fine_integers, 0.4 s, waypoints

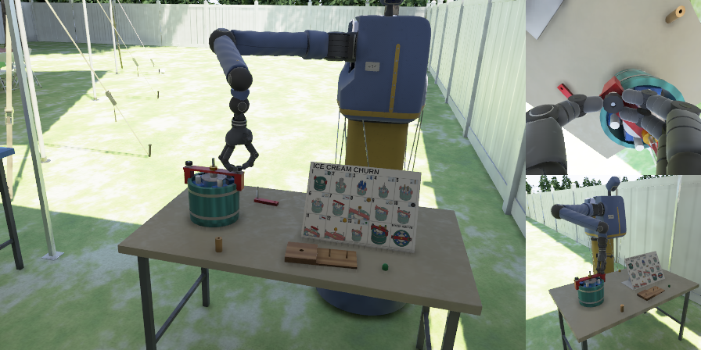R 729 -525 227, -3 -2 -100, 68 -73 0, 25, tips 0 -26 159, 15 22 160, -15 20 160. Base. Camera 2317 -8 822, -91 -24 -35, -26 97 1
72877,-52482,22745,29129,11482,-550,2505,0,-2648,15900,1517,2202,15990,-1517,2013,16047,0,0,0

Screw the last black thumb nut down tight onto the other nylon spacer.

72843,-52493,22605,23619,20793,-579,3652,0,-3114,15867,1517,2802,15990,-1517,2819,16044,5,-5,-1
